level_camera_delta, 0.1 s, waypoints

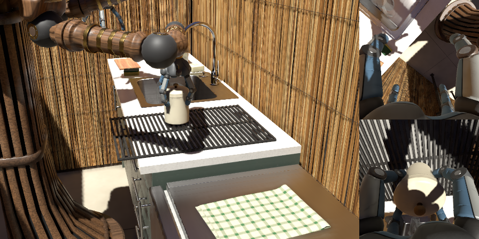R -25 549 1586, 0 100 0, -78 0 62, 98, tips 0 -58 179, 59 0 179, 0 60 179, -59 0 178. L -426 344 2186, 0 100 0, 23 0 -97, 195, tips 0 110 179, 110 0 179, 0 -110 179, -110 0 179. Camera 841, -1 38 93, 100 2 0

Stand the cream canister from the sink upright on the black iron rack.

R499505500500500500485t500515496i477500494m500475493r523503494 L500500500500500500500
